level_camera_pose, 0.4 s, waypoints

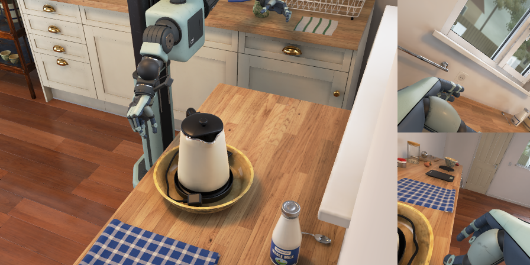R -180 811 1061, 33 85 -41, -71 -6 -70, 17, tips 13 14 105, 13 52 106, 6 37 62, -8 34 55. L 277 682 1644, -32 10 -94, -95 -5 32, 81, tips 13 10 103, 18 -89 104, 3 -89 105, -11 -90 102. Camera 951, -2 61 79, 100 3 0
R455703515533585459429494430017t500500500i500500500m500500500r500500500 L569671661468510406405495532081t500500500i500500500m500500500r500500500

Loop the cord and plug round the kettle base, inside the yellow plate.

R469710519538588472451493413001t500514500i501494499m500501499
